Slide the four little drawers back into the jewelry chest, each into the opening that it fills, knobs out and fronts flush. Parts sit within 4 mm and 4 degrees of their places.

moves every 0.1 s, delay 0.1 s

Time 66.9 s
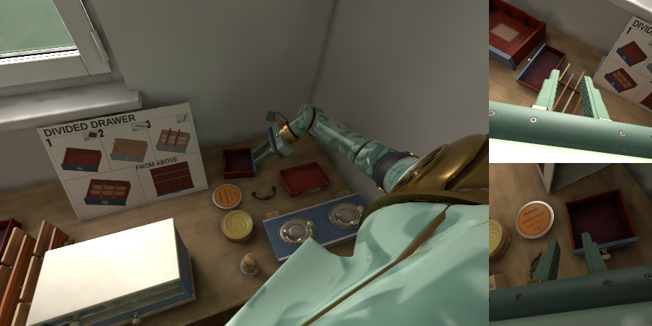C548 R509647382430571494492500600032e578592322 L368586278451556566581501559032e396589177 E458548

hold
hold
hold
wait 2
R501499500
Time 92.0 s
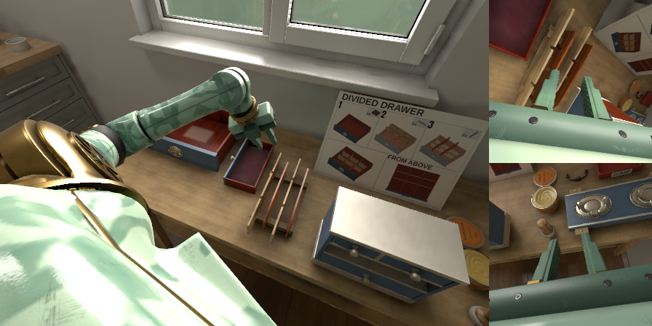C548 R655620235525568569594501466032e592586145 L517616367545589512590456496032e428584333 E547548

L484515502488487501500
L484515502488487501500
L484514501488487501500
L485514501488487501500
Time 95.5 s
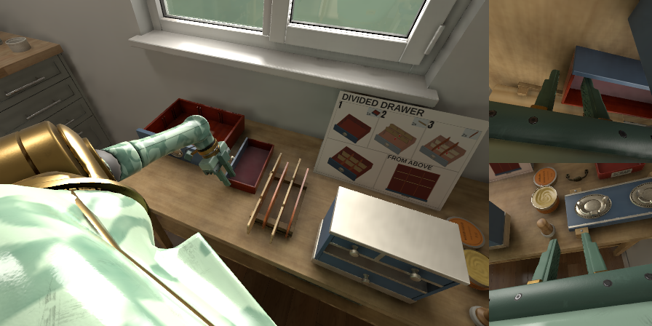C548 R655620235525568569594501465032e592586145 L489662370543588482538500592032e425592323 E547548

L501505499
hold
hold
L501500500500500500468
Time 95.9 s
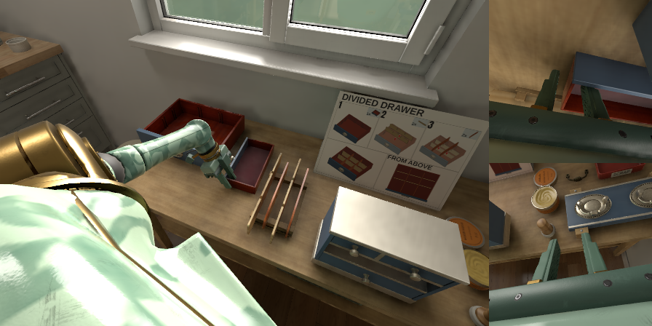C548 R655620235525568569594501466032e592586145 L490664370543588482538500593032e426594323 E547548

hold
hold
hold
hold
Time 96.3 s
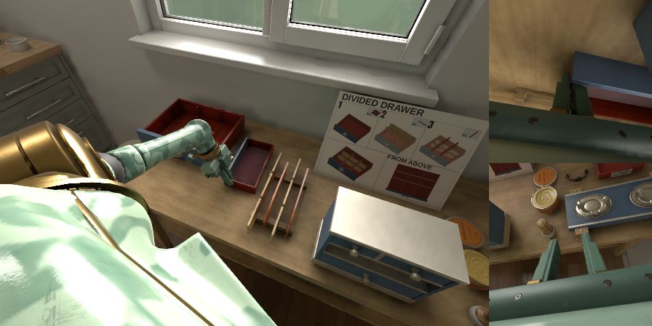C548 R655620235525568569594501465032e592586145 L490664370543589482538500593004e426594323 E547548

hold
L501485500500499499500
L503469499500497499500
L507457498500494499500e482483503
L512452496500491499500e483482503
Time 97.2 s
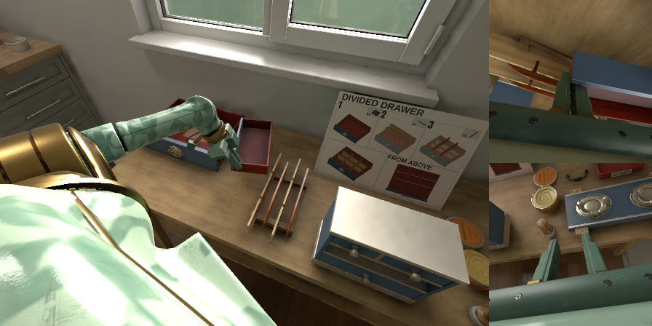C548 R655620235525568569594501466032e592586145 L499637366546589494512500599004e417583326 E547548

L522473492500483498500
L522476492500484499500
L521478492500484499500e508502505
L520481493501483499500
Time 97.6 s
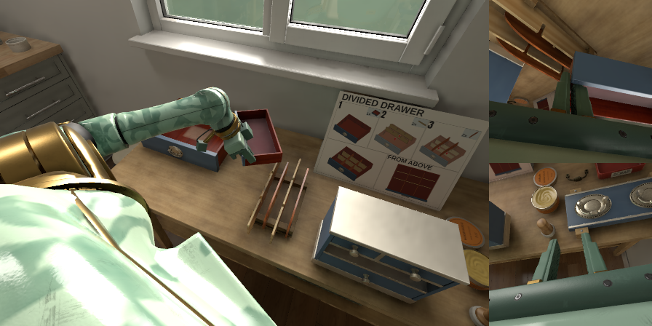C548 R655620235525568569594501465032e592586145 L509625362546588507482501598004e418579329 E547548

L519489496501482499500
L519498500500483499500
L519504502500484499500
L519506502500483500500
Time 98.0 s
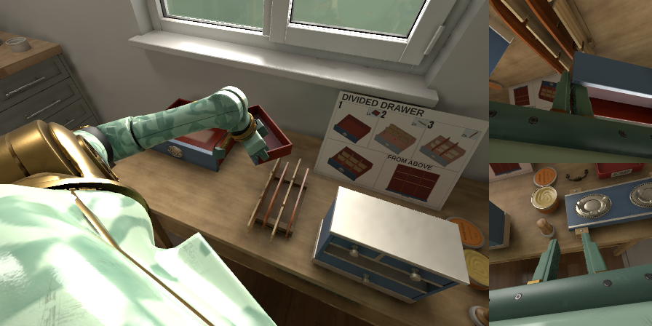C548 R655620235525568569594501465032e592586145 L518623362543588520456501590004e426585331 E547548

L521507502501483500500
L524508501501484499500
L525510499501487499500
L523511497501491500500
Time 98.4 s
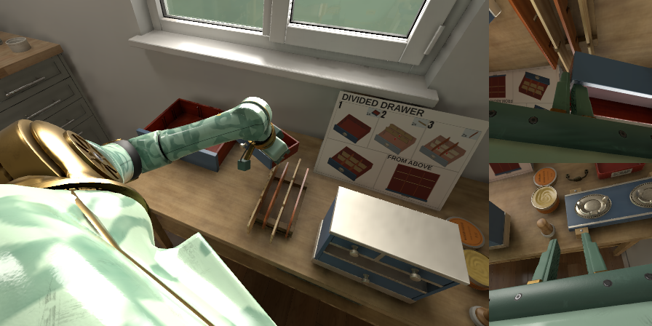C548 R655620235525568569594501465032e592586145 L527626363538588529437501578004e435591330 E547548

L513506497
L503501499500499500500
hold
hold
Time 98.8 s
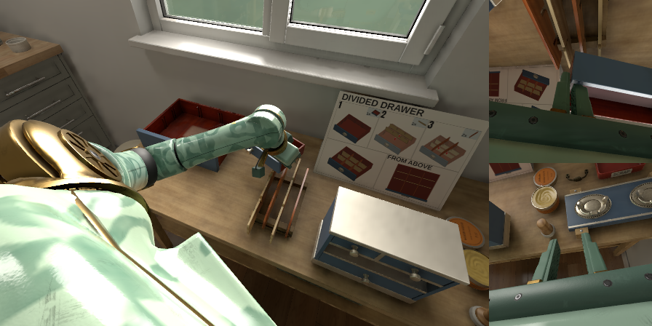C548 R655620235525568569594501466032e592586145 L532629362536588531433501574004e443596329 E547548

B500499500
L500499500501500501500 B499495503
B496487509
B494478515
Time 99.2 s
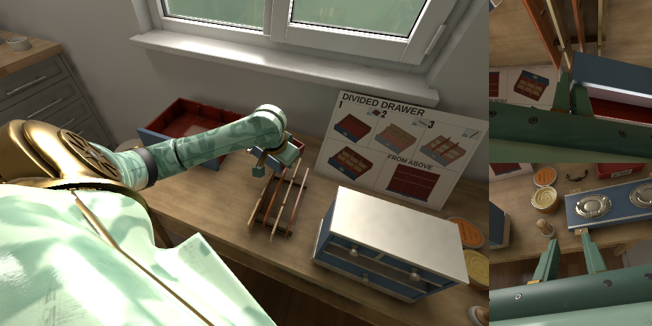C549 R655620235525568569594501465032e591586145 L532629362535588531433501574004e444596329 E547548

B492471520
B490465525
B490461528
L500499499501500500500 B489458530
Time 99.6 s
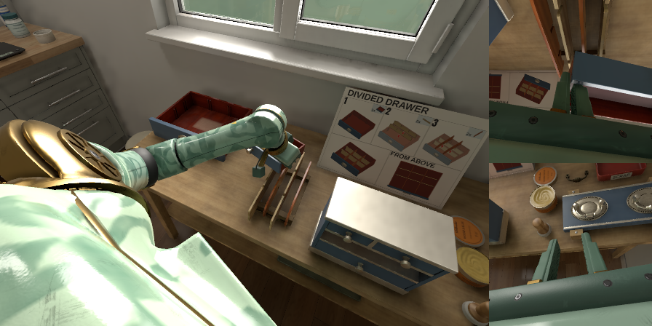C548 R655620235525568569594501465032e590586146 L532629362535588531433501574004e444596331 E547548

B489458530
B489460528
B490464524
B492471520
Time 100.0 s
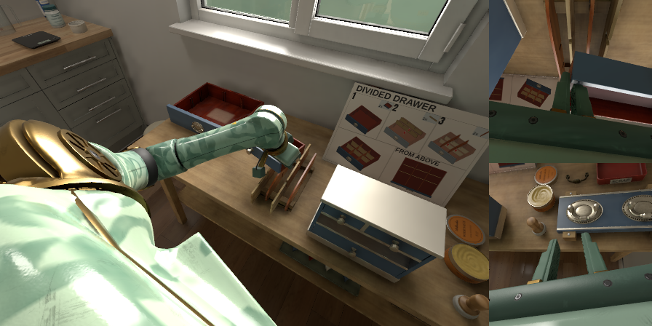C548 R655620235525568569594501466032e592586145 L532629362535588531433501574004e443596329 E547548

B494478516
B496486510
B498494504
B497494504
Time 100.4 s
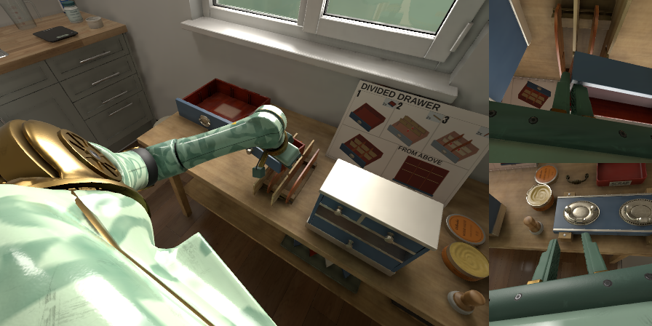C548 R655620235525568569594501466032e591586145 L532629362535588531433501574004e443596330 E547548

B494488510
B490480516
B486473520
B484468525
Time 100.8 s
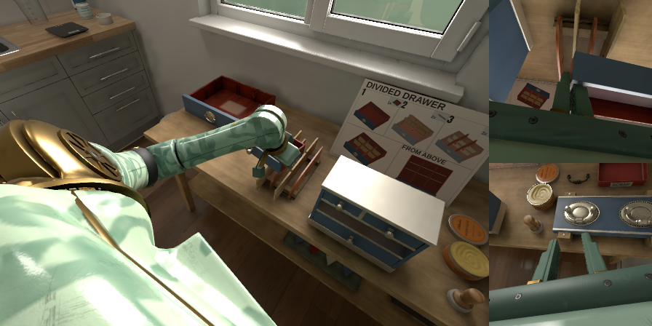C548 R655620235525568569594501465032e592586145 L532629362535588531433501574004e443596329 E547548

B482465528
B481462530
B481462530
B482464528
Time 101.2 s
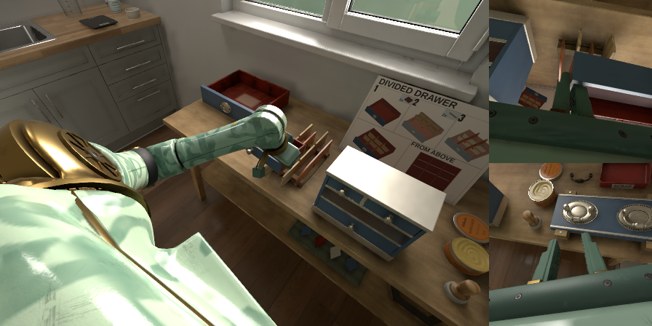C548 R655620235525568569594501465032e592586145 L532629362536588531433501574004e443596329 E547548

L499499500 B484468525
B486473522
B489479517
B493486510
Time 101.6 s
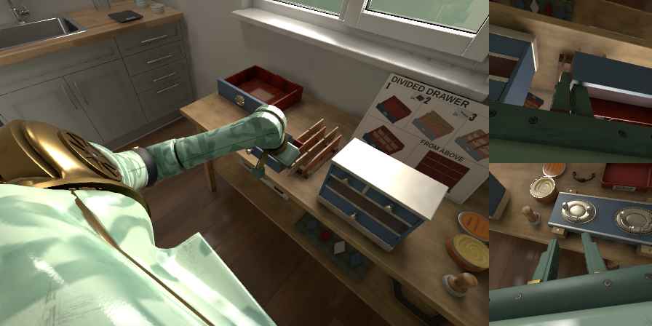C548 R655620235525568569594501466032e591586146 L532629362535588531433501574004e444596331 E547548

hold
hold
hold
hold
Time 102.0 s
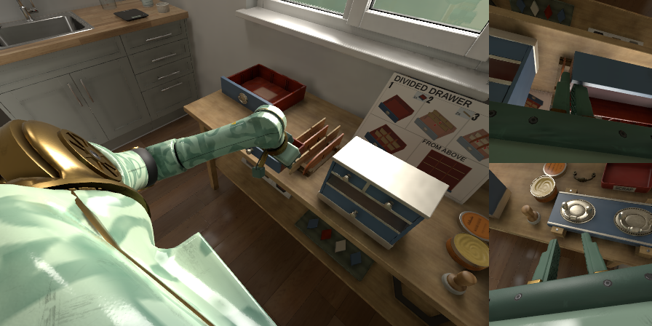C549 R655620235525568569594501466032e592586144 L532629362535588531433501574004e443596329 E547548

hold
hold
hold
E498500
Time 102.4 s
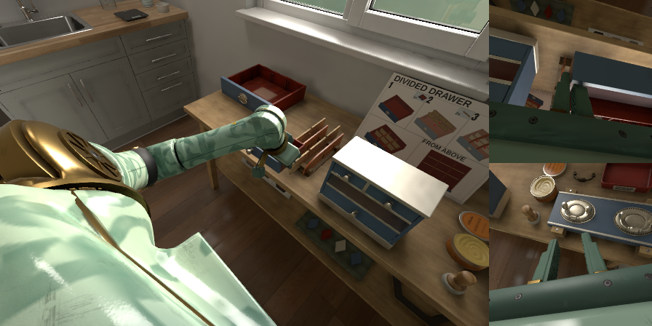C548 R655620235525568569594501466032e592586145 L532629362535588531433501574004e443596329 E547548

E482500
E453501
E419500
E392500
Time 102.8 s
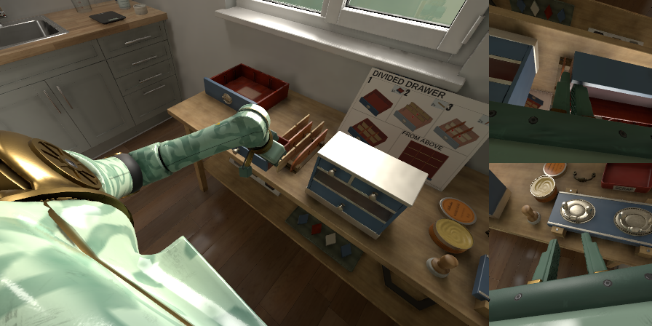C549 R653620253517568571597501477032e601586156 L516629365532588535425501566004e432596322 E541548

E379500
E383500
E404500
E438500
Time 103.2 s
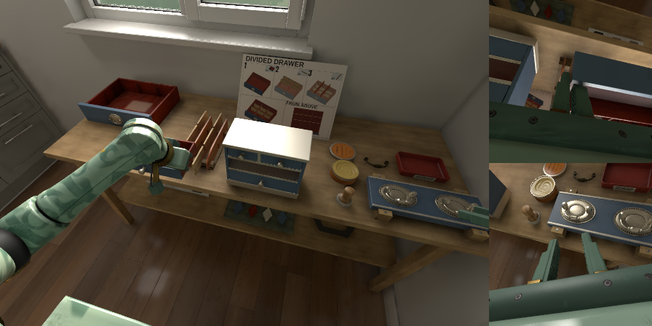C549 R619620329477568569595501531032e625586220 L444629353508588547401501516004e395596272 E509548

hold
hold
hold
hold
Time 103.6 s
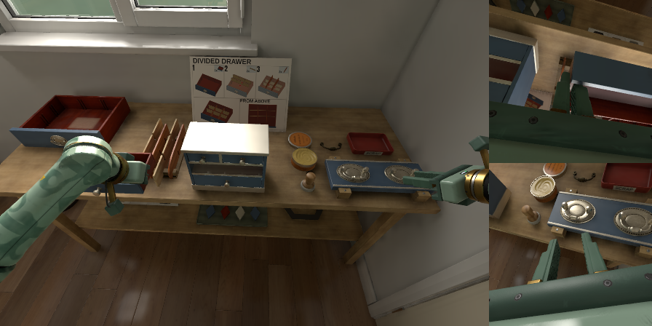C549 R608620341469568566591501541032e626586233 L431629346503588547400501505004e391596260 E503548

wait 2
L514497494
L530493488
L538486483
L541479480
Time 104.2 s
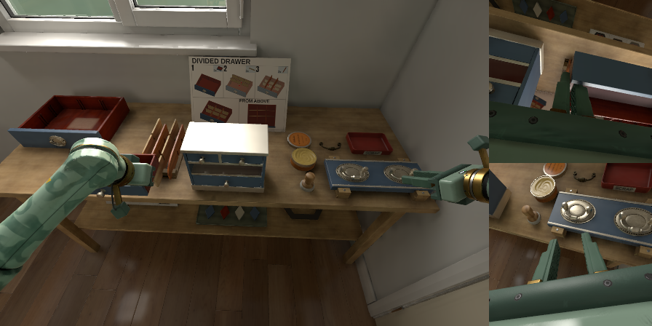C549 R607620342469568566591501541032e626586233 L437628343503588547400501505004e394598261 E502548

L542477480
L544478482499500501500
L548484485
L551491489
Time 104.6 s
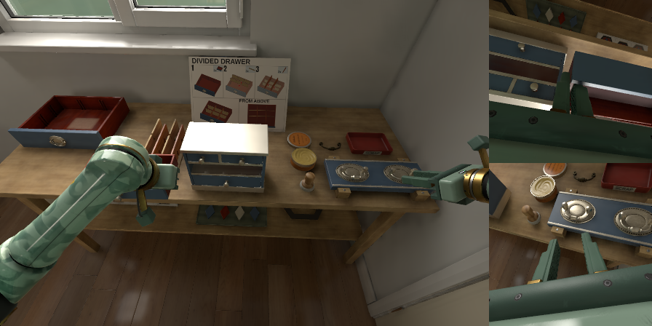C549 R607620342469568566591501541032e626586233 L458618334502588547400500504004e408602270 E502548

L552499493
L552505495
L551509497500501500500
L550513498
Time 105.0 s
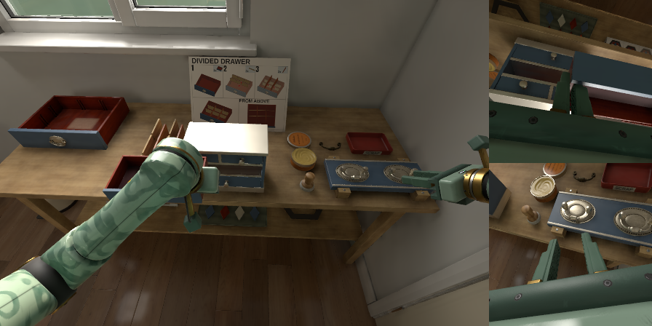C549 R607620342469568566591501541032e626586233 L478618331502588547400500504004e422605275 E502548

L549517497
L547520498500500500500
L545524501
L542526504e525493510
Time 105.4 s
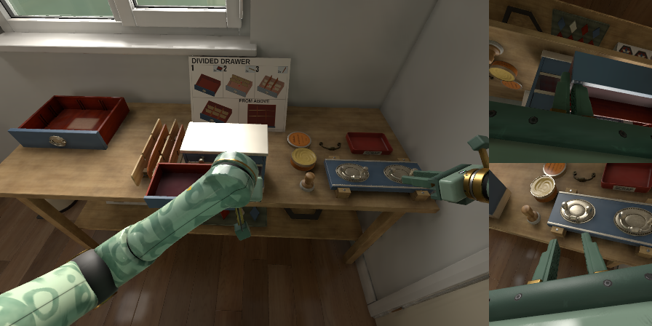C549 R607620342469568566591501541032e626586233 L500625331502589546400500504004e439606278 E502548

L530522511
L517517516
L507508512
hold
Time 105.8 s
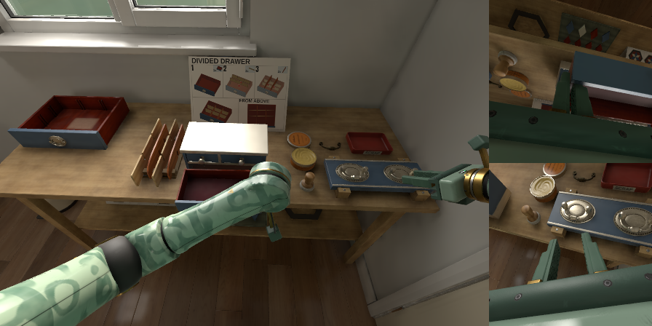C549 R607620342469568566591501541032e626586233 L513635335502589546400500505004e447602282 E502548

L499499500
hold
hold
hold
hold
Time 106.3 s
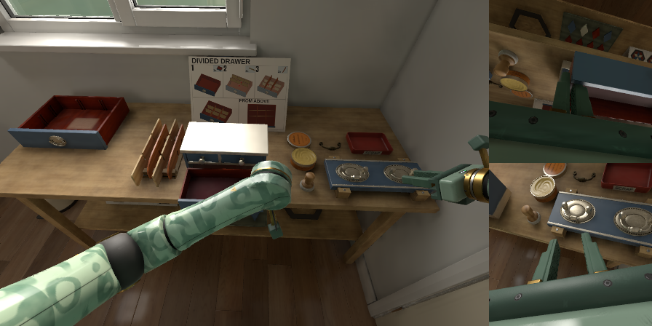C549 R607620342469568566591501541032e626586233 L514636336502589546400500505004e448602283 E502548

L498500499
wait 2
L500499500
hold
L498501499500502501500
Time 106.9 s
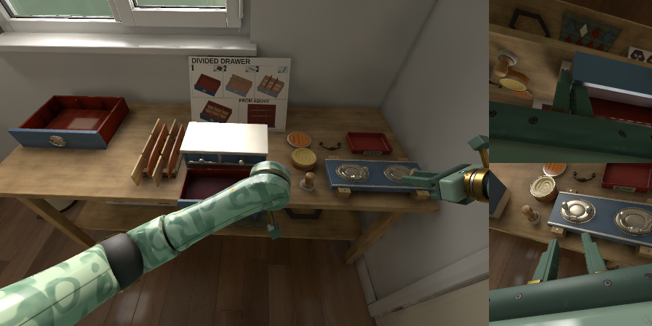C549 R607620342469568566591501541032e626586233 L514636336502589546400500505004e447602282 E502548

L496506499500507501500
L496507502500507501500
L497502506
L500499508
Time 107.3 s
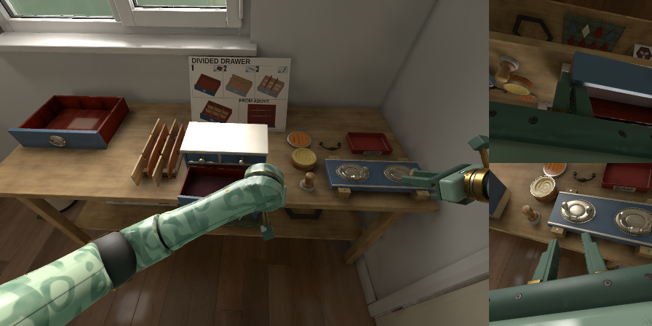C549 R607620342469568566591501541032e626586233 L513639337505589545401500512004e444602283 E502548

L501499506
L498499504
L495499503501501500500
L497499503501500500500
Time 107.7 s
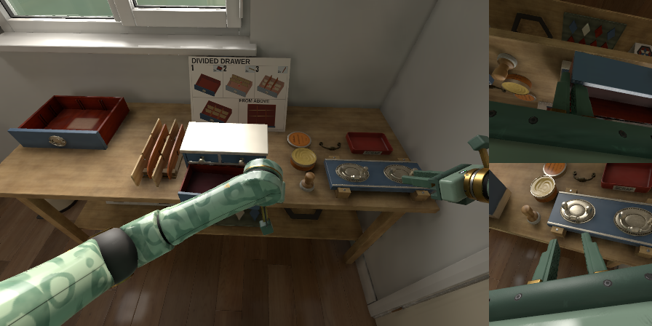C549 R607620342469568566591501541032e626586233 L512638340506589545401500513004e444601284 E502548

L500499505501498501500
L502499508500496501500
L503499509500496501500
L503499508501497501500
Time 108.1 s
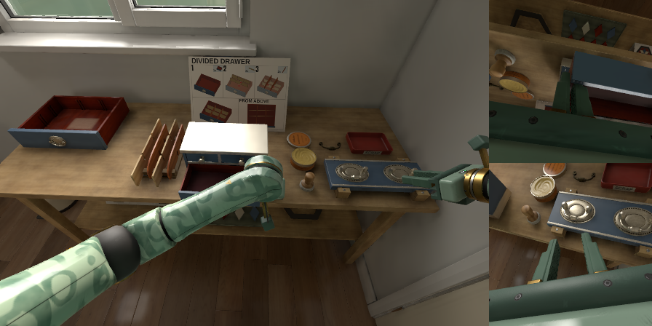C549 R607620342469568566591501541032e626586233 L513639342504589545400500509004e445600285 E502548

L503499507501498500500
L502499504
L501499501500499501500
L500499500
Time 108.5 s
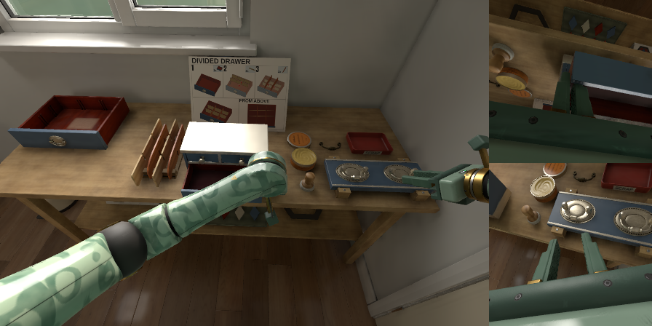C549 R607620342469568566591501541032e626586233 L514639345503589546400500506004e448599286 E502548

hold
hold
L500499509
L500499518501500501500
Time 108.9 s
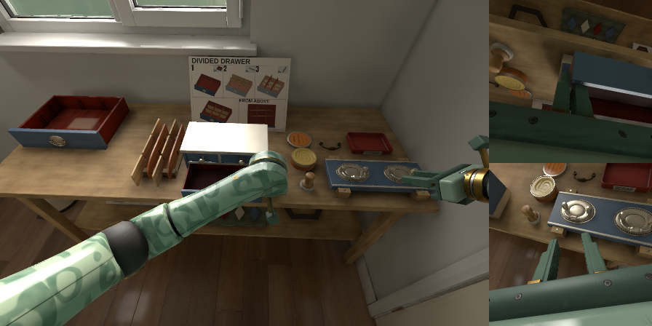C549 R607620342469568566591501541032e626586233 L514639347502589546400499506004e449598287 E502548

L501498521
L501498521
L501499521e506486511
L501499520e506486510
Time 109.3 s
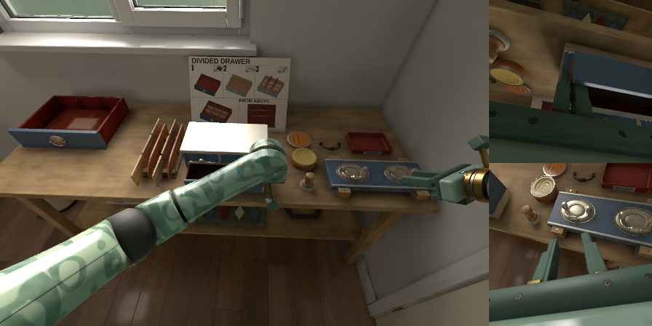C549 R607620342469568566591501541032e626586233 L514639356502589546400499506004e453592292 E502548

L501498514e505490505
L500498507500500500528
L500499502
hold
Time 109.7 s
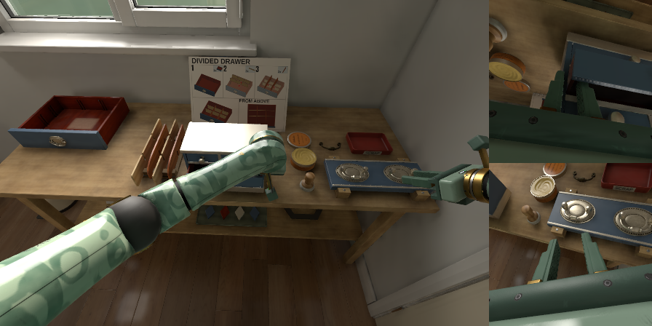C549 R607620342469568566591501541032e626586233 L515639361502589546400499506032e454590294 E502548

hold
L499497498
L495483489501500500500
L487471481
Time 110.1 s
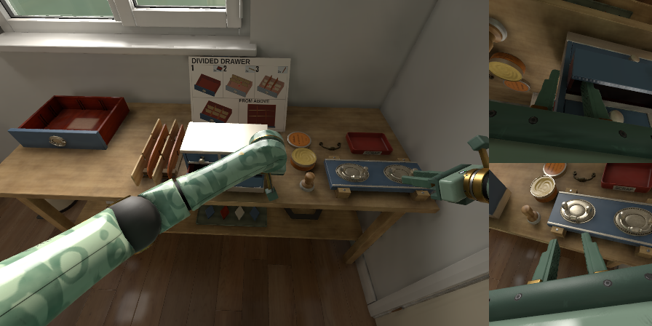C549 R607620342469568566591501541032e626586233 L514637360502589546400499506032e454590293 E502548

L472481480502500500500
L458498482503500500500
L451506483503500500500e449516484
L452509483503500500500e449511483
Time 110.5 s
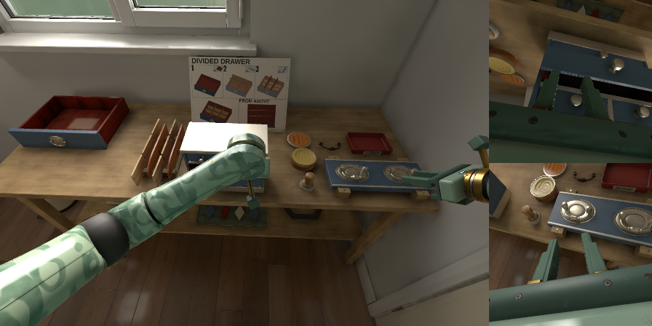C549 R607620342469568566591501542032e626586233 L498632350503586550400500506032e434598287 E502548

L462517488503501500500
L474524495
L486521499501500501500
L495513503
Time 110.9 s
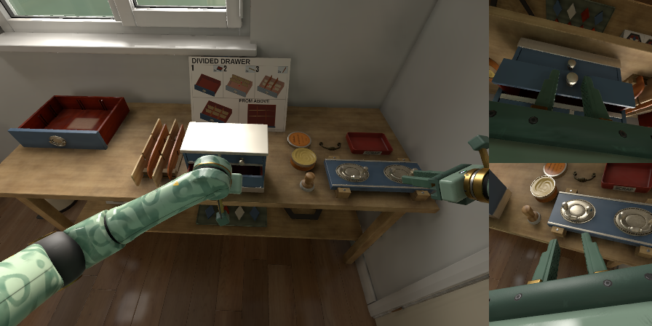C549 R607620342469568566591501541032e626586233 L486639347503585553400499507032e423600282 E502548

L500505506
L501500509
L501498512
L501497515
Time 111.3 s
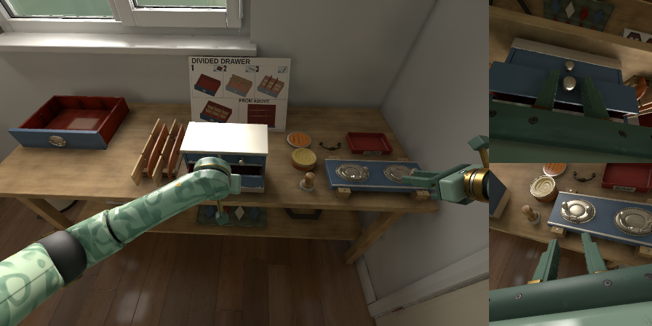C549 R607620342469568566591501541032e626586233 L486641350503585553400499507032e423600283 E502548

L501497517
L501497518
L501497518
L500499517
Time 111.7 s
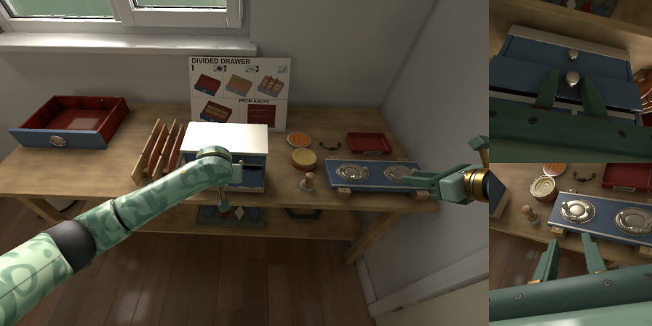C549 R607620342469568566591501541032e626586233 L487640359503585553400499507032e427597287 E502548

L501499514500500499500
L501499509
L500499504
hold
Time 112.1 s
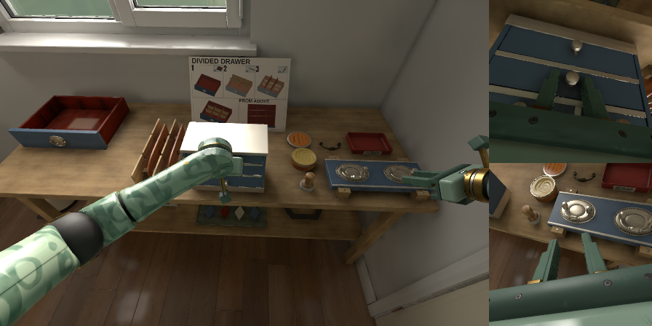C548 R607620342469568566591501541032e626586234 L487640363503585552400500507032e429595289 E502548

L499500504
hold
L499498502
L498494492e493500498
L498491479e487504493
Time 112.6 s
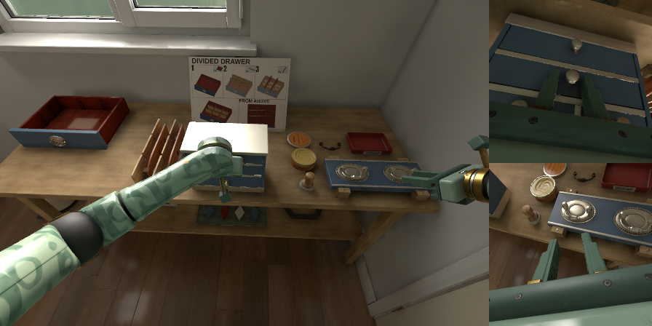C548 R607620342469568566591501541032e626586233 L487639363503585553400499507032e429595289 E502548

L498487467e486508488
L497483461500500501538e486510485
L498480460e489509486
L498479463
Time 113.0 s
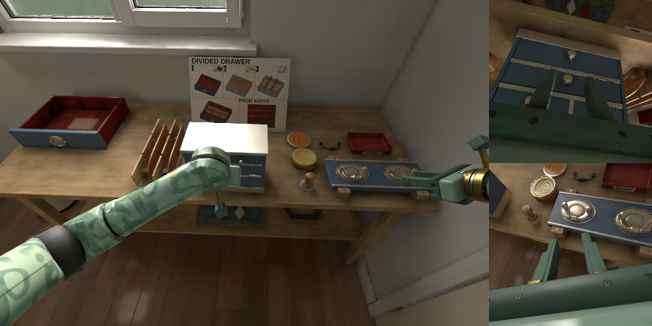C548 R607620342469568566591501541032e626586233 L486633348503585553400499507056e423598284 E502548

L498481469500500500500
L498485477
L499492487
hold
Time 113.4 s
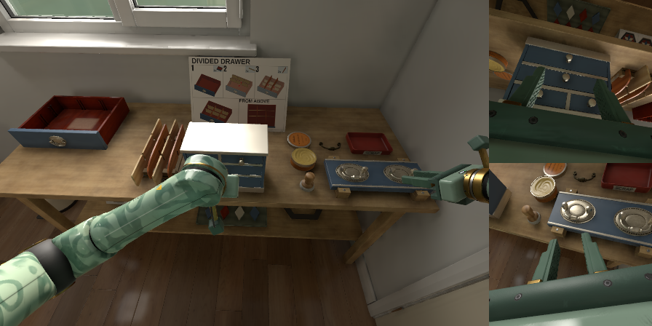C549 R607620342469568566591501541032e626586233 L485626336504585553400500507070e420601279 E502548

L500500499
hold
hold
hold
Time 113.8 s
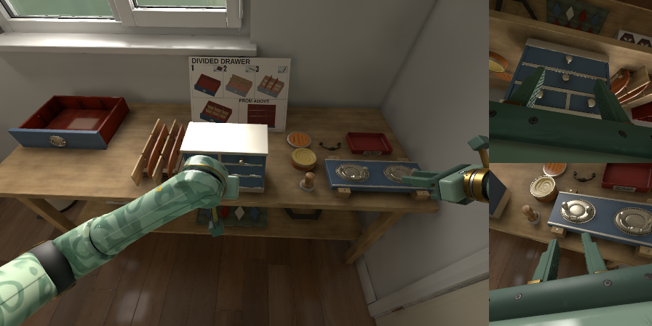C549 R607620342469568566591501541032e626586233 L485626336503585553400499507070e420602279 E502548

hold
L500499499
hold
hold
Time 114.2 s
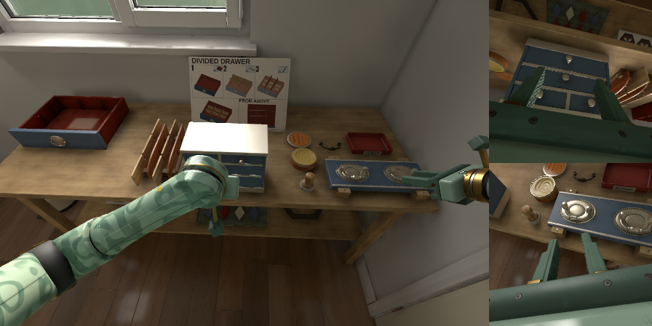C549 R607620342469568566591501541032e626586233 L485625335503585553400499507070e420602279 E502548

hold
hold
hold
hold
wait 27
done
